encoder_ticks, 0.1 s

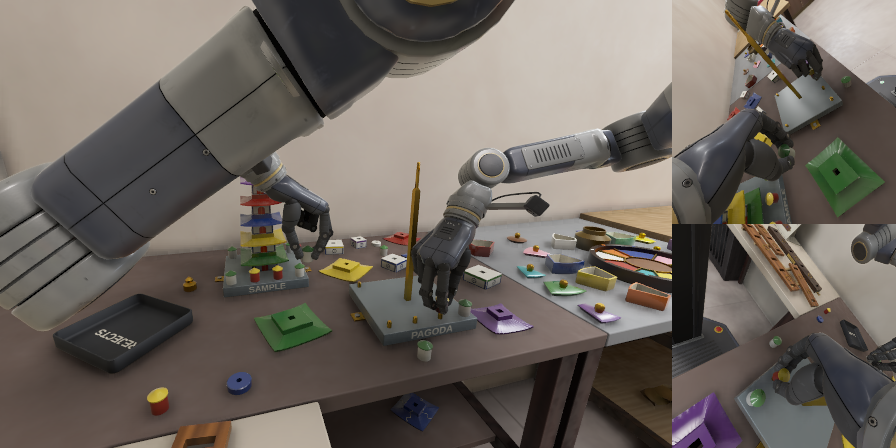R joints 33 67 -110 105 90 -51 -50, 285 11 54, 0 0 -100, -43 90 0, 10, tips 15 33 124, 24 57 125, 6 59 125, -10 43 56, -22 42 51. L joints 72 56 -81 100 90 -85 -62, 399 218 123, 1 0 -100, -9 100 0, 11, tips 14 -33 124, 23 -58 126, 6 -61 125, -10 -43 56, -22 -41 51. Torso joints 563. Camera -125 319 334, 92 -27 -29, -28 -96 1
2428,2812,800,3241,3074,1470,1484,10,15,33,124,24,57,125,6,59,125,-10,43,56,-22,42,51,2871,2686,1127,3186,3070,1078,1347,11,14,-33,124,23,-58,126,6,-61,125,-10,-43,56,-22,-41,51,563

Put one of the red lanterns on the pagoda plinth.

2429,2803,791,3233,3068,1477,1476,0,18,53,117,21,46,121,6,49,120,-10,42,56,-21,41,51,2871,2686,1127,3186,3070,1078,1347,0,16,-53,117,21,-47,122,6,-51,121,-10,-43,56,-22,-41,51,563
